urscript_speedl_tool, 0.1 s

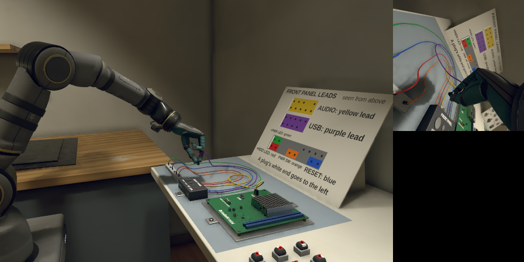R -2 255 846, 20 91 -35, 96 -12 24, 0, tips 13 33 105, 14 46 105, 5 37 53. Base. Camera 1108, 0 20 98, 100 2 0

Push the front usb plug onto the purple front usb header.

speedl(in_tool([-0.191, 0.103, 0.092, 0.00, 0.00, 0.00]), a=5)
rq_move(254)
set_thumb([0.000, 0.000, 0.000])
set_index([0.000, 0.000, 0.000])
set_middle([0.000, 0.000, 0.000])
set_base([0.000, 0.000, 0.00])
